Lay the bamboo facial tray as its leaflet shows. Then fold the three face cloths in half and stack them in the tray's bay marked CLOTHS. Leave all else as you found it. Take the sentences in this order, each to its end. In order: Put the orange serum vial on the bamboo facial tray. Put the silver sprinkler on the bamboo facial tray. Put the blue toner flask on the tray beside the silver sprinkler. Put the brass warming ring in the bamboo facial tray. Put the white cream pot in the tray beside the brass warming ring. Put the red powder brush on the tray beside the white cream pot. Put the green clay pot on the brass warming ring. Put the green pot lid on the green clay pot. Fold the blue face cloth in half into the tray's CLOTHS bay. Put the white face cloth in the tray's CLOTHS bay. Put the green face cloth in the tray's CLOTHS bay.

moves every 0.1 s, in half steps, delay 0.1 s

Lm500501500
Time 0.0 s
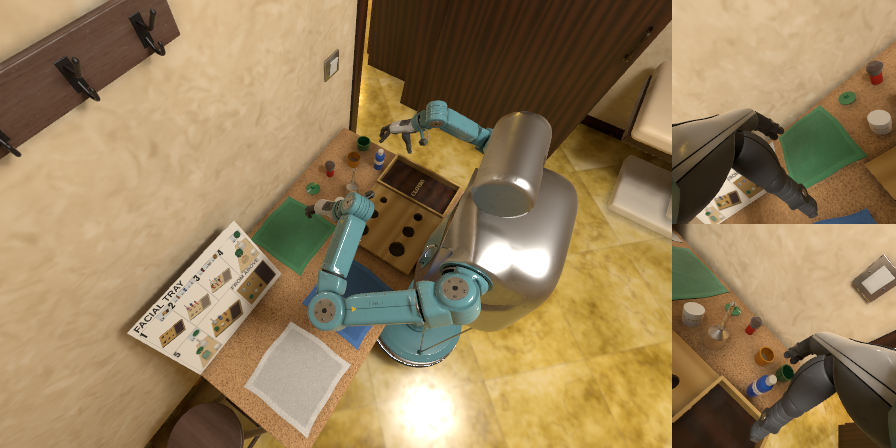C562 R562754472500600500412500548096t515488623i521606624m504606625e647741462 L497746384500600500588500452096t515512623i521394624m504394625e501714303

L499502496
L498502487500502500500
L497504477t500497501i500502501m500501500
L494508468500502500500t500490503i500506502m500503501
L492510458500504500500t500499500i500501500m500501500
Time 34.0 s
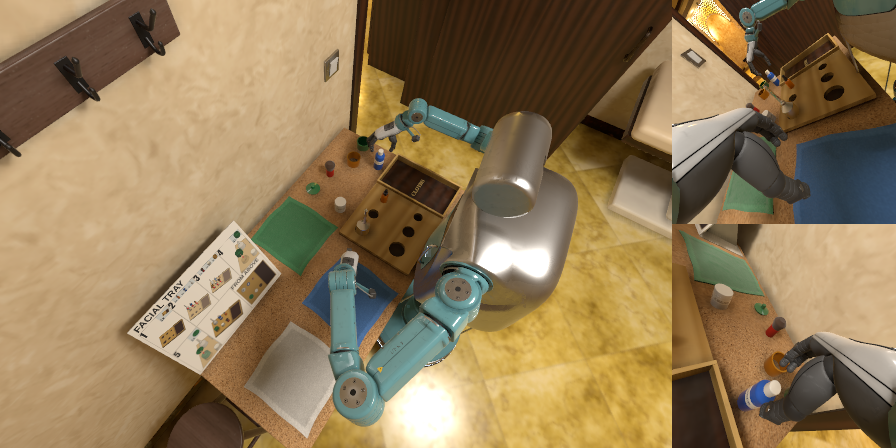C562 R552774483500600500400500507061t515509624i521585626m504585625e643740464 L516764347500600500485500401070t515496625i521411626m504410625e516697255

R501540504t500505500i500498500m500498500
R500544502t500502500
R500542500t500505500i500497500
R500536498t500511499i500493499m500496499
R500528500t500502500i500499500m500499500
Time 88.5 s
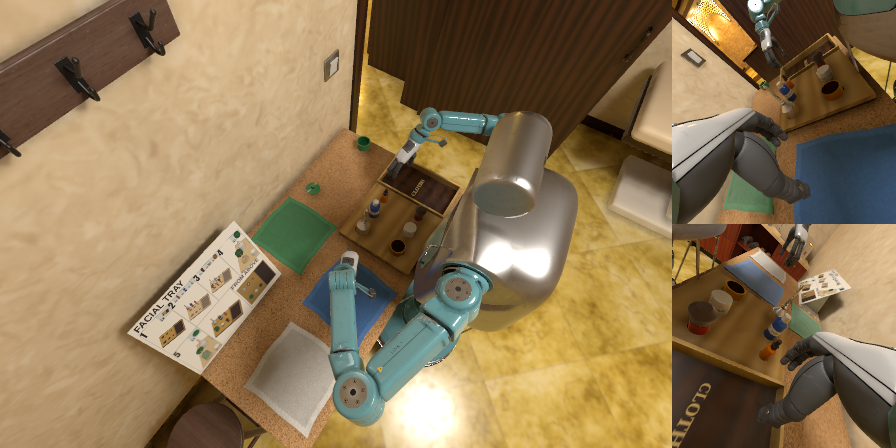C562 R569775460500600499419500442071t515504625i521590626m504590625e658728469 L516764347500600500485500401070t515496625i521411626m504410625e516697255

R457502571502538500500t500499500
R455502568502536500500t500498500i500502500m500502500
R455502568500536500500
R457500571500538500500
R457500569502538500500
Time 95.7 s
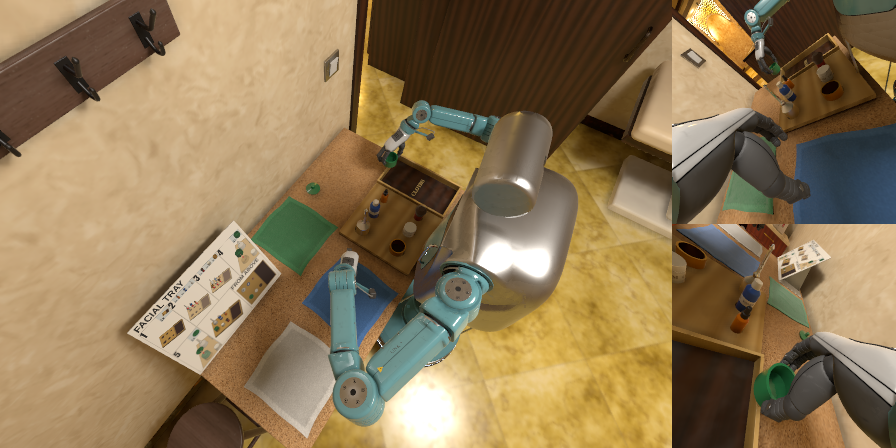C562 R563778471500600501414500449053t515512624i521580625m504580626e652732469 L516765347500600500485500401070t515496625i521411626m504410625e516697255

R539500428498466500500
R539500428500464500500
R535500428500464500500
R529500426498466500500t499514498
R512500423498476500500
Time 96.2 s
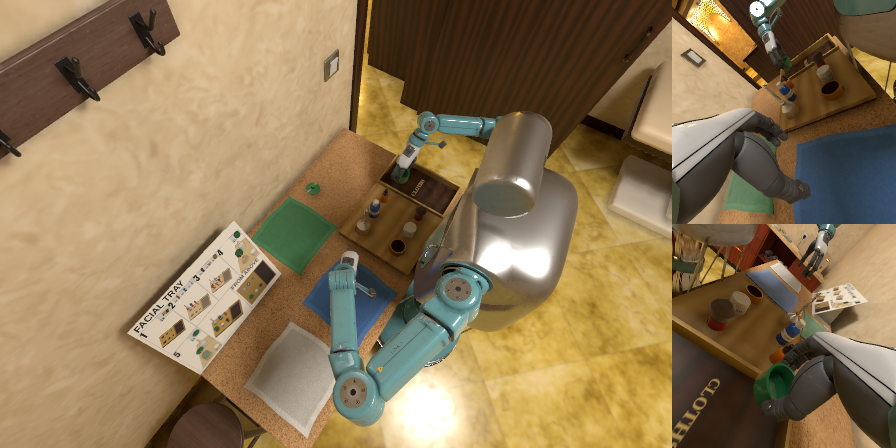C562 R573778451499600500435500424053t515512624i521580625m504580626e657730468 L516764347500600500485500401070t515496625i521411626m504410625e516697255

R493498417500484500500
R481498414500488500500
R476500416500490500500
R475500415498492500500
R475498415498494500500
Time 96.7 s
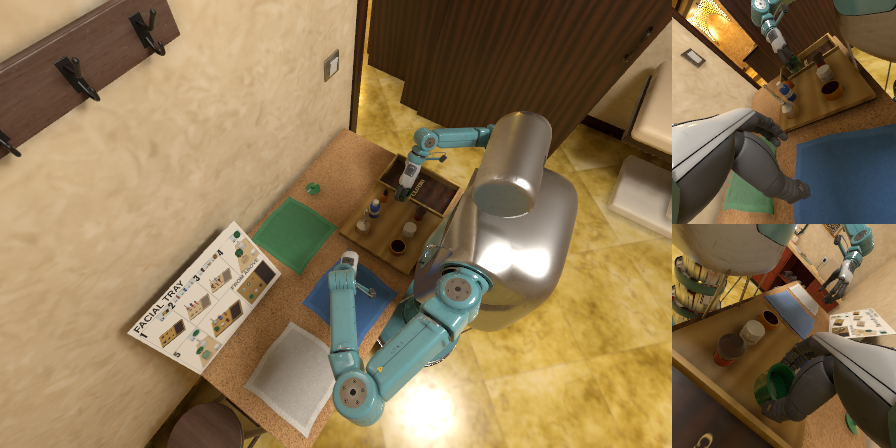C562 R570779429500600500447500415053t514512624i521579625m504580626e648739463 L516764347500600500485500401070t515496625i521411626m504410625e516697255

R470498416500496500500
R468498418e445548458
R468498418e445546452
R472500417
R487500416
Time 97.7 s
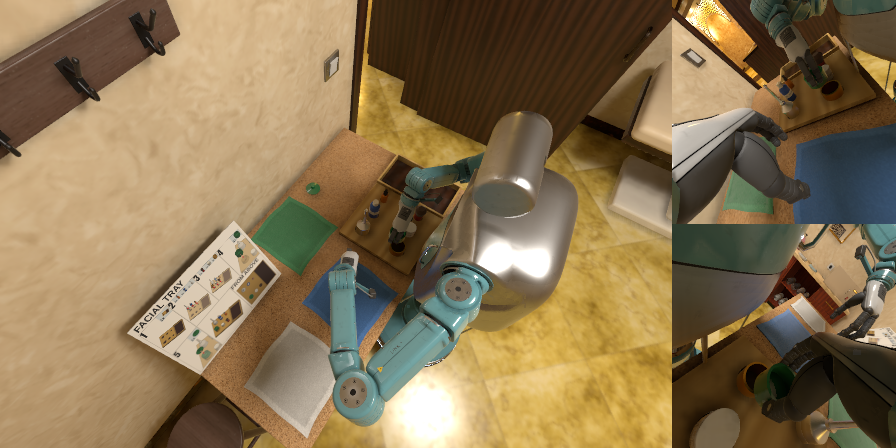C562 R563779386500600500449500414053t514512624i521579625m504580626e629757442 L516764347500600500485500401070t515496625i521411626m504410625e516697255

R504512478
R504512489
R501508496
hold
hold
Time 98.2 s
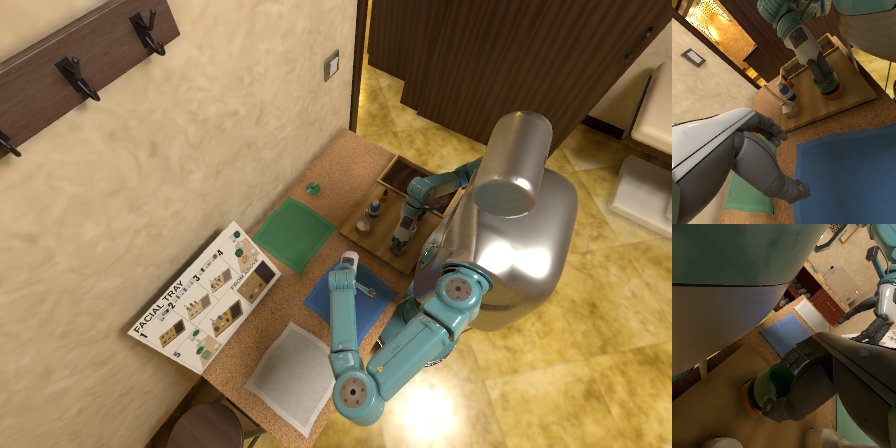C562 R564781382500600500449500414053t514512624i521579625m504580626e629758440 L516764347500600500485500401070t515496625i521411626m504410625e516697255

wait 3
R500502500
R500504502
R502504502
R502504500t502514499m501493498
R500506500
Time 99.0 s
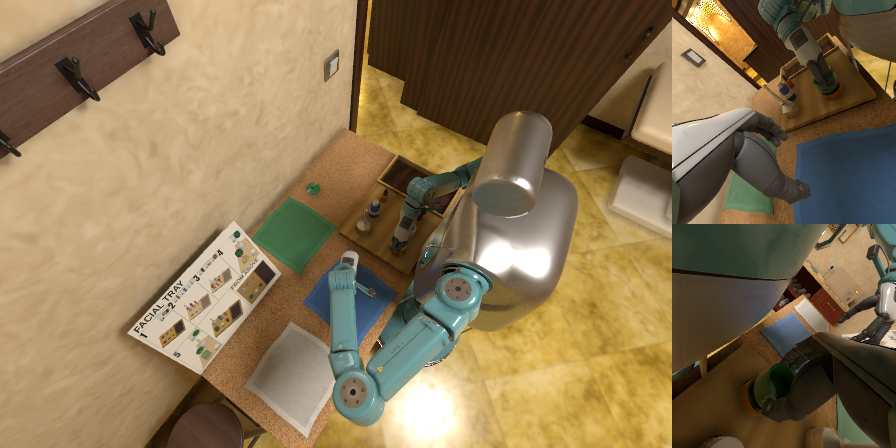C562 R564782382500600500449500414053t514512624i521579625m504580625e630758440 L516764347500600500485500401070t515496625i521411626m504410625e516697255

R500508500
R500508500
R500510500
R500510500
R500510500
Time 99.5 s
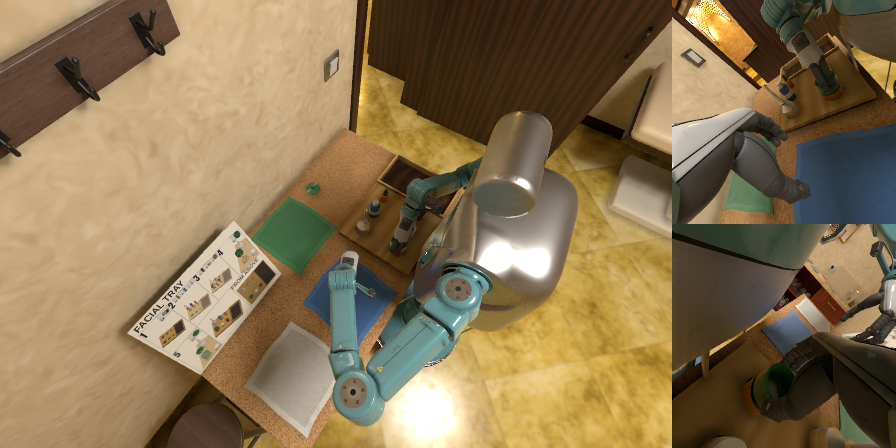C562 R564785382500600500449500414053t516511624i521579625m504579625e631758440 L516764347500600500485500401070t515496625i521411626m504410625e516697255

R500508500
R500506500
R500506500
R500506500
R500500500
hold
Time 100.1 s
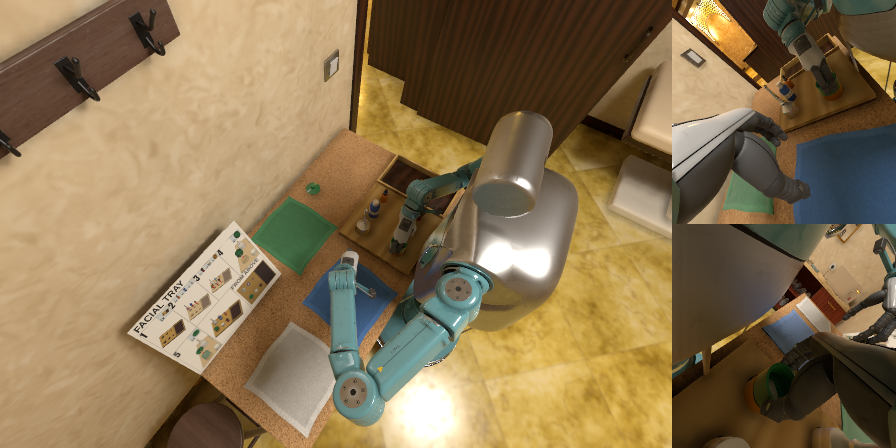C562 R564786382500600500449500414053t516511624i521579625m504579625e632758440 L516764347500600500485500401070t515496625i521411626m504410625e516697255

R500500500
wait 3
Rt499510499i500496499m500496499
Rt500503500i500499500m500499500
Rt500499500i500501500m500501500
Rt500498500i500501500m500501500
Rt500498500i500502500m500502500
Rt500498500i500502500m500502500
Rt500494500i500507500m500506500
Rt500493500i500510500m500509500
hold
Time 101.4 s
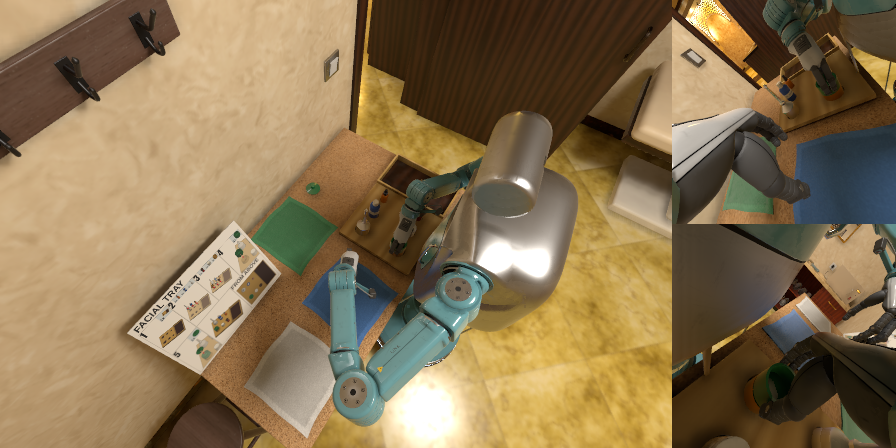C562 R564786382500600500449500414064t516506625i521585625m504585625e631758440 L516764347500600500485500401070t515496625i521411626m504410625e516697255

hold
Rt500499500
hold
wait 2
R500490500
R500480500
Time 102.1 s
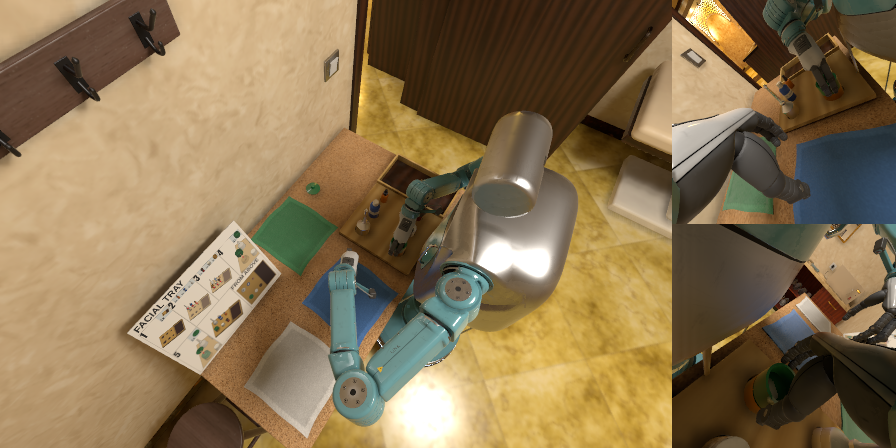C562 R564785382500600500449500414074t515502624i521591625m504591625e631758440 L516764347500600500485500401070t515496625i521411626m504410625e516697255

R500466500
R500458502i500499500
R499456514t500501500
R498462530t500502500i500498500m500498500
R496478558t500503500i500497500
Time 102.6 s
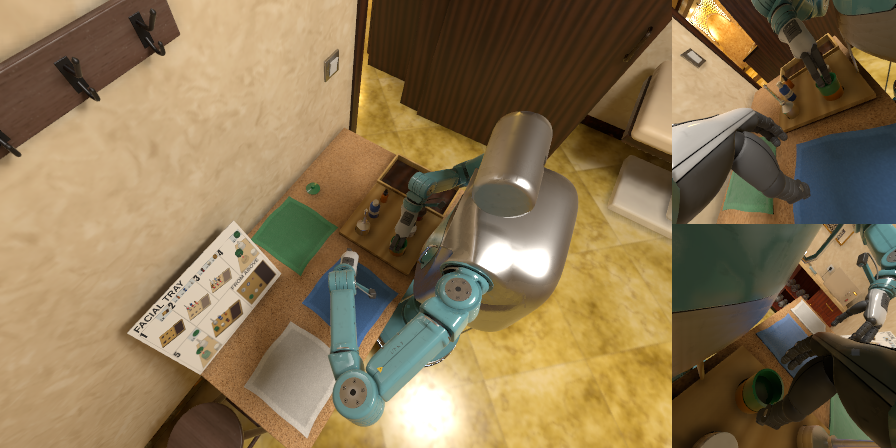C562 R563775385500600500449500414073t515502624i521590625m504591625e627757443 L516764347500600500485500401070t515496625i521411626m504410625e516697255

R493492582t500507500i500494500m500497500
R493498594t499500500i500499500m500500501
R497500595t500505500i500496500m500498500e533468550
R510500592t499500500i500501500m500499500e544466544
R522500590
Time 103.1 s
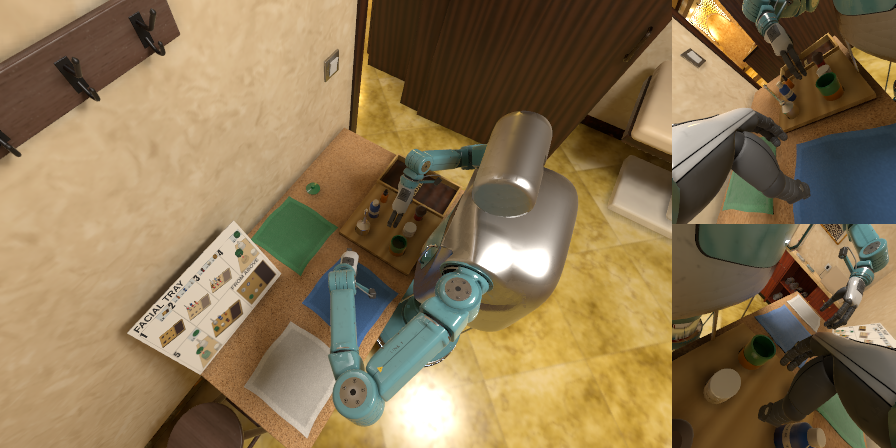C562 R563773409500600500449500414064t515507625i521586625m504588625e635748456 L516765347500600500485500401070t515496625i521411626m504410625e516697255

R531500590t500499500
R533502588500502500500
R525500589500508500500
R514500593500516498500
R505500595500524498500e534468515
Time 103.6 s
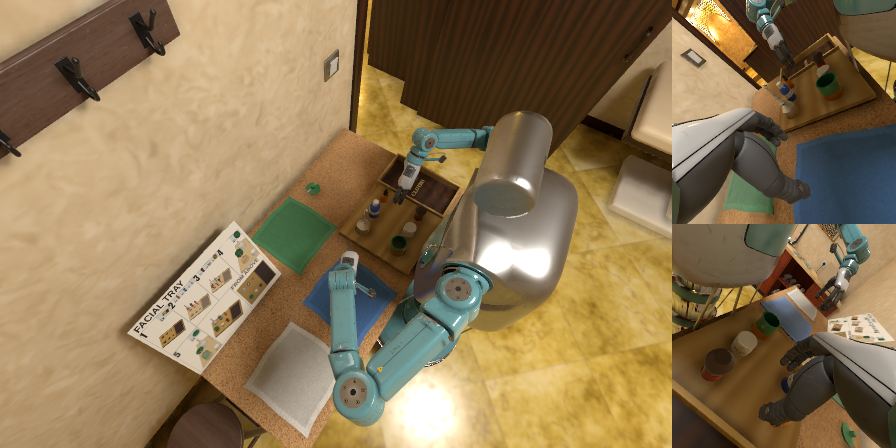C562 R570773434500600499444500417066t515507625i521587625m504588625e650735466 L516764347500600500485500401070t515496625i521411626m504410625e516697255

R497500593500528500500m500499500
R490500588502530500500
R480500580502530498500t500502500i500497500m500497500
R450504557500532500500t500503500m500499500
R422506533500536500500t500507500i500494500m500498500
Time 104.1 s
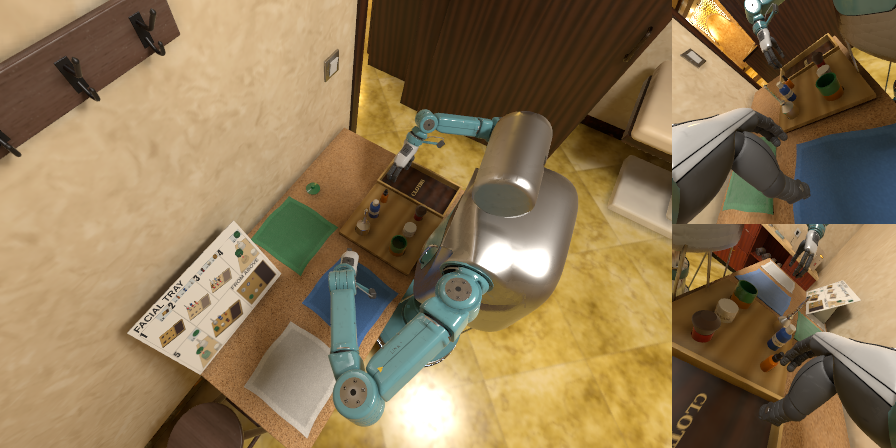C562 R565774455500600499423500436063t515508625i521585625m504586625e651732468 L516764347500600500485500401070t515496625i521411626m504410625e516697255

R409508518502538500500t500503500i500496500m500496500
R407508516502538500500t500501500i500498500m500499500
R407508516500538500500t500505500i500496500m500497500
R405508515500538500500t500504500i500495500m500496500
R403510515502536500500i500495500m500495500
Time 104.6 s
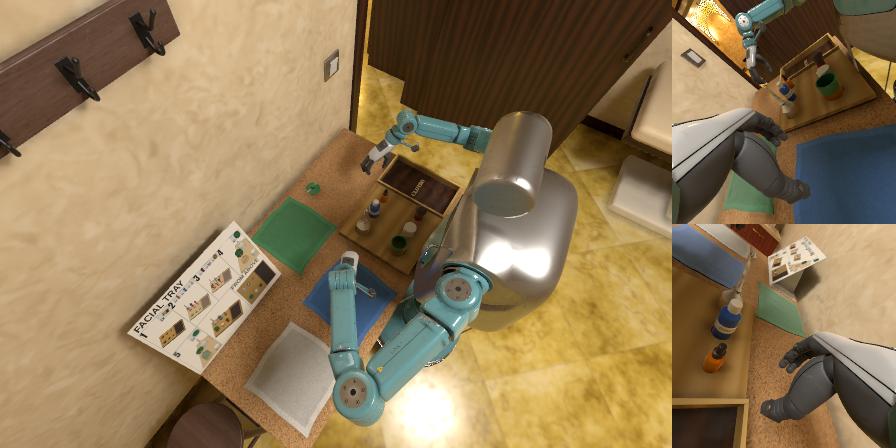C562 R542775460500600499407500463054t515513625i521580625m504583625e635740466 L516764347499600500485500401070t515496625i521411626m504410625e516697255

R405510513502536500500t500504500i500495500m500495500
R407508505502534500500t500504500m500495500
R407510495502532500500t500504500i500497500m500495500
R405510485502528502500t500501500i500499500m500499500
R405512476502524502500t500505499i500496500m500499500
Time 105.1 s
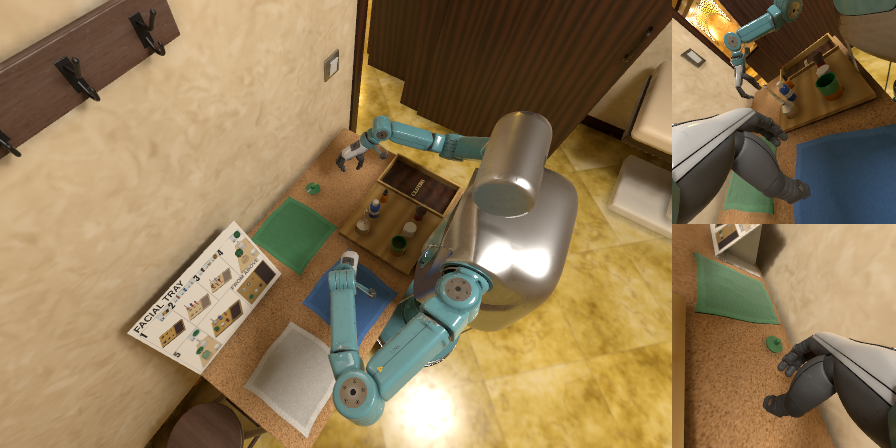C562 R515778461501600499400501496041t515518625i521574625m504575625e608744457 L516764347499600500485500401070t515496625i521411626m504410625e516697255

R408512473502522500500t500501500i500500501
R408512471502524500500t500504500i500498500m500498500
R406512471502524502500t500501500i500501500
R410514473502522502500t500503500i500497500
R423518478502518500500t499500500i500501500m500498500
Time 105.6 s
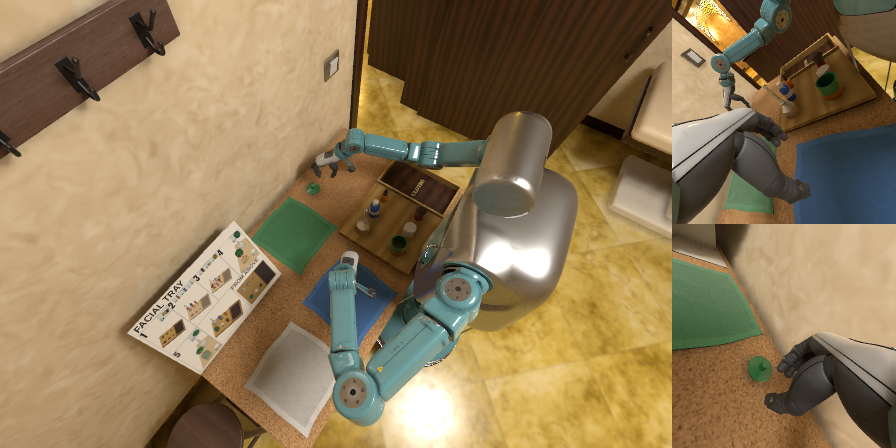C562 R490782455500600499402501518036t516522624i521572625m504574625e586739445 L516764347500600500485500401070t515496625i521411626m504410625e516697255

R442524482502514500500t500499500i500500499
R465534491i500501500
R482540496t500499500
R492536500
R496526501
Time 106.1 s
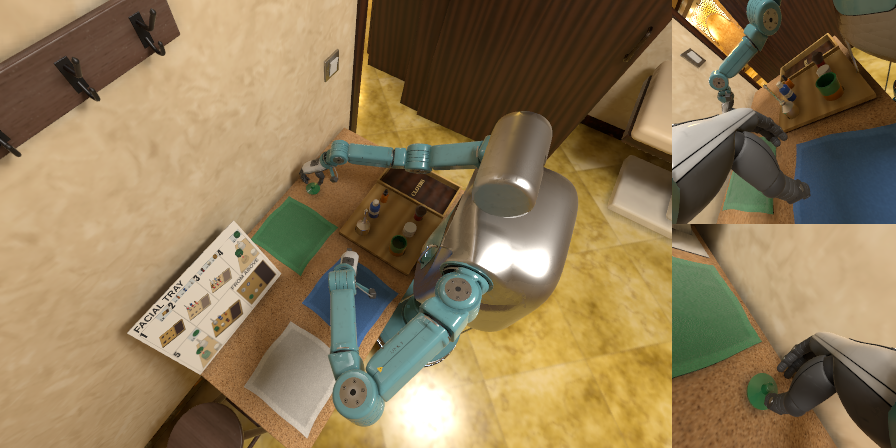C562 R482791453501600500403501524036t515521624i521573626m504572625e576733438 L516764347500600500485500401070t515496625i521411626m504410625e516697255

hold
R500504500
hold
hold
hold
R500506500t500501500i500499500
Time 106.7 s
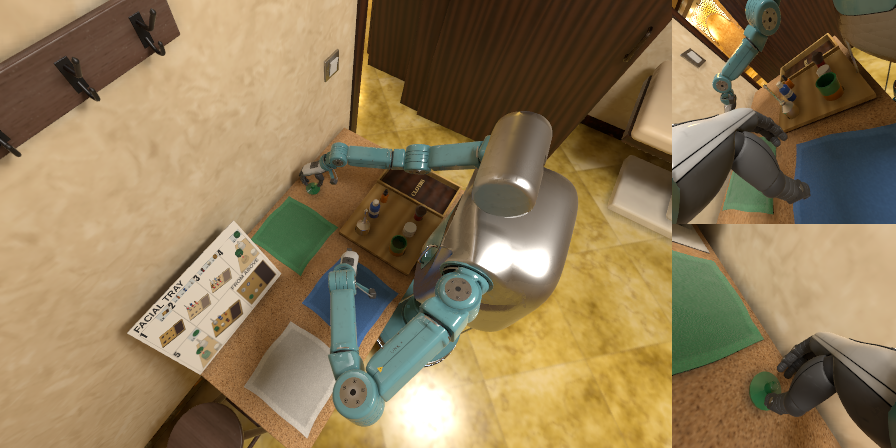C562 R481792453500600500403500523036t515521624i521572626m504572625e575733437 L516764347500600500485500401070t515496625i521411626m504410625e516697255

R500512500
R498516500500502500500t500504499i500496499m500499499
R498520502t500502500i500498500m500498500
R500520502t500503500i500497500m500499500
R498514500t500507499i500496499m500498500
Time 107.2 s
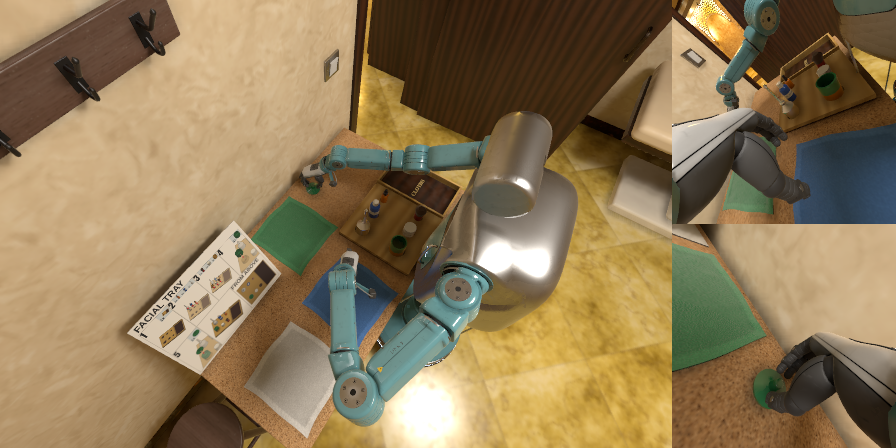C562 R481797453500600500403500524031t515524624i521570625m504571625e574732436 L516764347500600500485500401070t515496625i521411626m504410625e516697255

R498506500t500499500i500501500m500499500
hold
hold
hold
Rt500502500i500497500m500498500
Rt500504500i500495500m500496500
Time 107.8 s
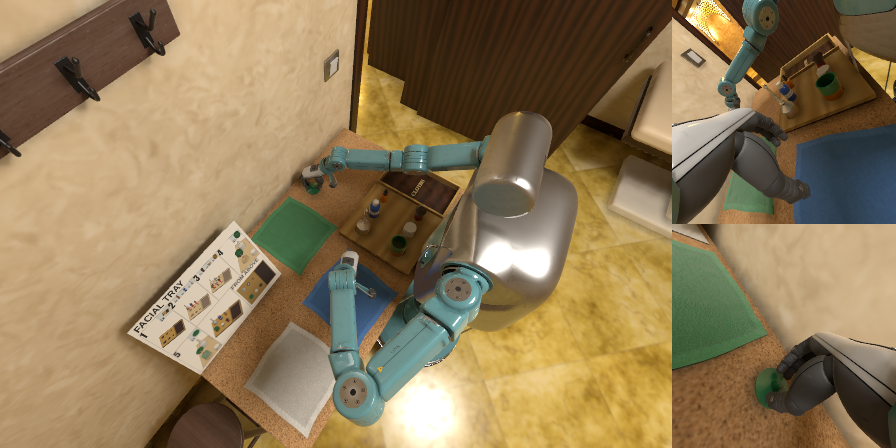C562 R481798453500600500403500524031t515524624i521570625m504570625e573732435 L516764347500600500485500401070t515496625i521411626m504410625e516697255

hold
Rt500503500i500495500m500496500
Rt500503500i500495500m500496500
Rt500503500i500495500m500496500
Rt500503500i500495500m500496500
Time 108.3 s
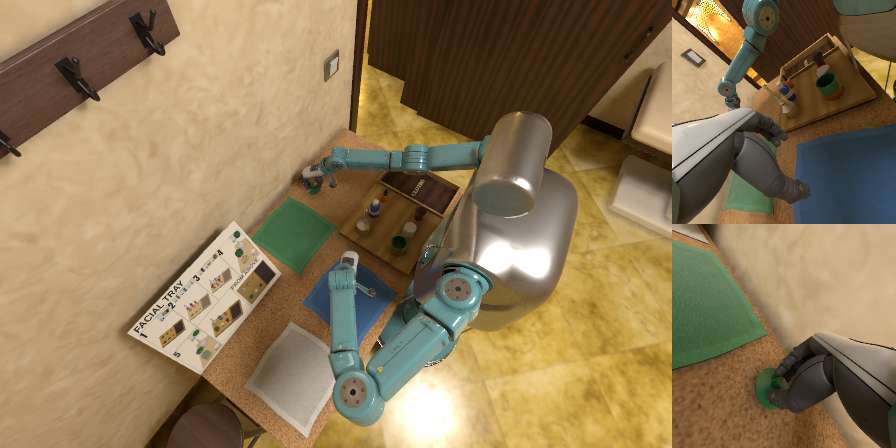C562 R481798453500600500403500524019t516529624i521562625m505563625e573732435 L516764347500600500485500401070t515496625i521411626m504410625e516697255

Rt500504500i500495500m500496500
Ri500495500m500496500
Rt499504500i500494500m500496500
Rt499499500i500499499m500496500
Rt500499500i500500499m500496500
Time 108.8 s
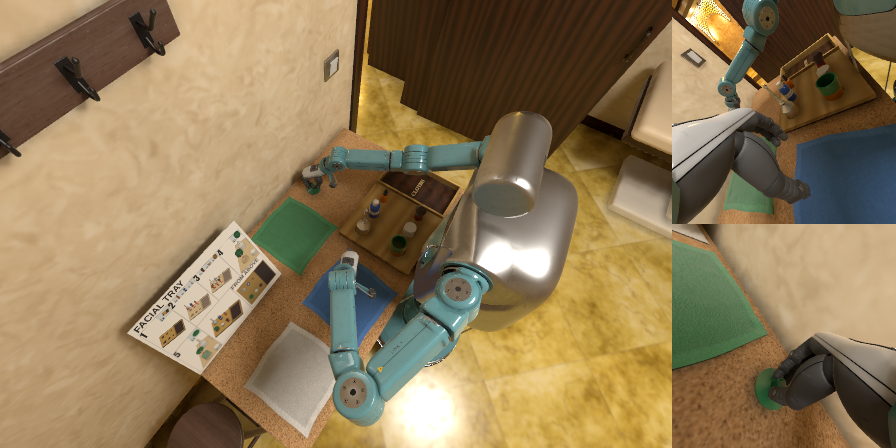C562 R481798453500600500403500524011t515531624i521557626m505558625e573732436 L516764347500600500485500401070t515496625i521411626m504410625e516697255

Rm500496500
Rm500495500
Rt500504499i500499500m500500499
Rt501510498i500496499m500499499
Rt501515496i499493498m500498498
